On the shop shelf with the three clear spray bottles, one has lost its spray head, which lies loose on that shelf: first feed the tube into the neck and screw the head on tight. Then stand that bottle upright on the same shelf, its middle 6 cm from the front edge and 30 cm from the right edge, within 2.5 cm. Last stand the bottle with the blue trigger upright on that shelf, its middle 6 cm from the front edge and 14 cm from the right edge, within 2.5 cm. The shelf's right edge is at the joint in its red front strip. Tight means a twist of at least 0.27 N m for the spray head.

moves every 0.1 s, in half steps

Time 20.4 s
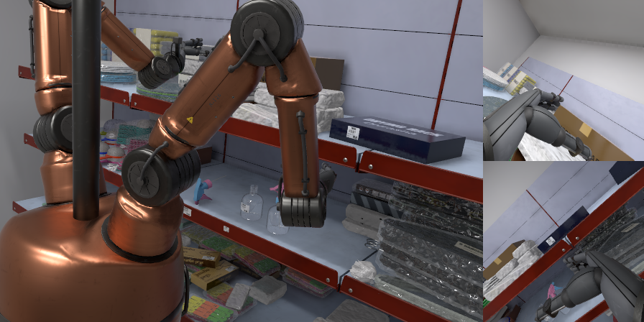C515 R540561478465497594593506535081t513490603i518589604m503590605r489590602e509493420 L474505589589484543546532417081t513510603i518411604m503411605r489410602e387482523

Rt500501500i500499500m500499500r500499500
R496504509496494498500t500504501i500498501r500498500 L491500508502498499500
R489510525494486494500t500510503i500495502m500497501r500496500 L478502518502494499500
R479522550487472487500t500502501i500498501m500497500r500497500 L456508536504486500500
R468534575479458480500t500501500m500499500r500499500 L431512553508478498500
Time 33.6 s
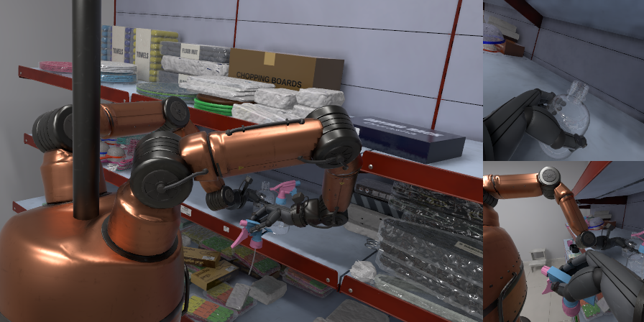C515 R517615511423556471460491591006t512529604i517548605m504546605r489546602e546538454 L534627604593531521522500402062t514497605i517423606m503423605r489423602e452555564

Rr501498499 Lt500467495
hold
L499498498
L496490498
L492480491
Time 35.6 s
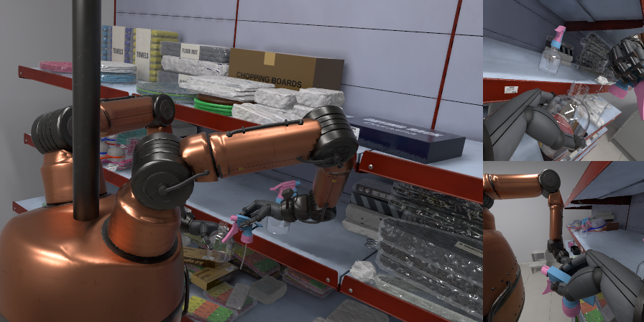C515 R509615519423556470459491591006t513529604i517548605m504546605r490545602e545538458 L499643538550533420416498446061t512498605i518424606m504423605r490423602e441553572

R442494555500498500500e492502542 L495608456498554497500e540608474
R444492554501496502500 L502604464498548497500
R447496548 L504598472498540497500
R462496534 L505572481499530498500
R477496521503500501500 L504544488500518500500
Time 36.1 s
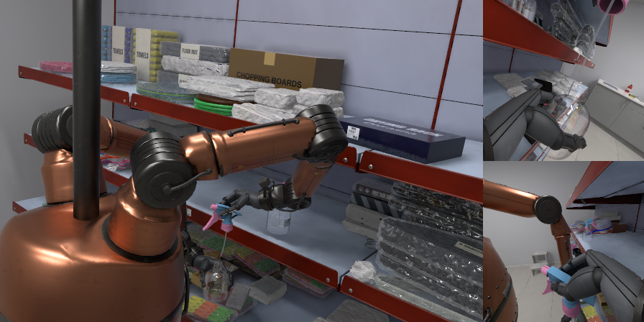C515 R497613531423556469457490590006t513529604i517548605m504546605r490545602e543540469 L499668530517530406402499482061t512498605i518424606m504423605r490423602e449582562

R489498509 L502520496502508499500
R495500503 L502508499
hold
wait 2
Lt501467496
hold
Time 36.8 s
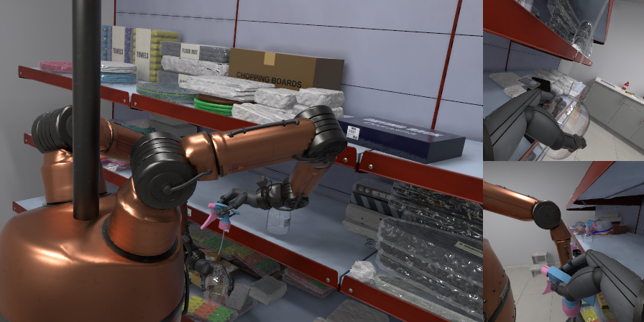C515 R496613532423556470457489590006t513529604i517548605m504546605r490545602e543540470 L499670529516531406401500484061t513498605i518424606m504423605r490423602e450586561

hold
R501504495497500499500
R501510490495500499500t501515494m500494497r499499500
R500520488493500500500
R501528490
R500532493497500499500
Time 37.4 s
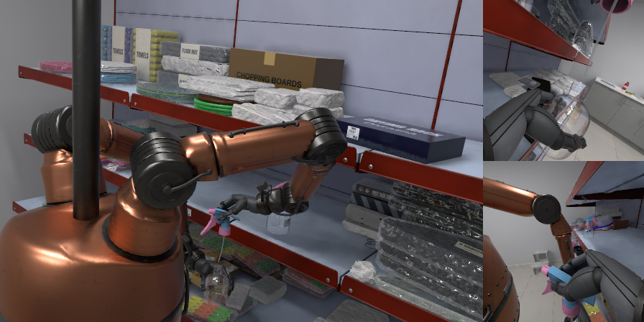C515 R496617530423555467457493590006t513529604i517548605m503546605r489545602e543542470 L499670529516531406401500483061t513498605i518424606m504423605r490423602e450586561

R500534496
R496538498
R496542498
R493546497
R493548497
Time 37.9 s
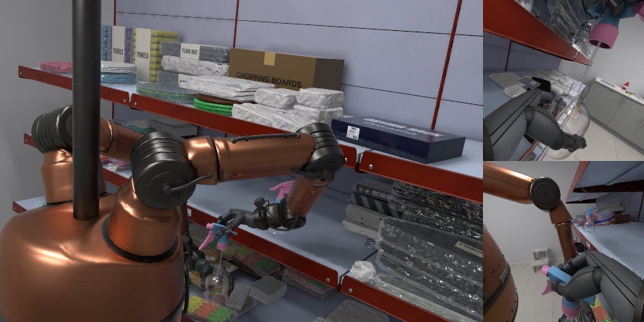C515 R495629529423554467457494590006t513529604i517548605m503546605r489545602e544551472 L499670529516531406401500483061t513498605i518424606m504423605r490423602e450585561

R493542497
R496534498
R499522498
R500510500
hold
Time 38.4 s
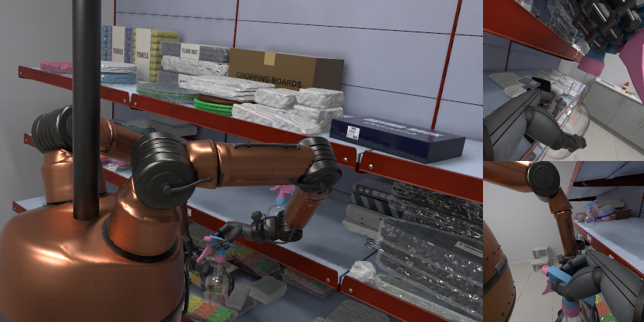C515 R494637529423555467457494590006t513529604i517548605m503546605r489545602e544557473 L499670529516531406401500483061t513498605i518424606m504423605r490423602e450585561

hold
Rr501498499
hold
R497500499
R492504498502500492500
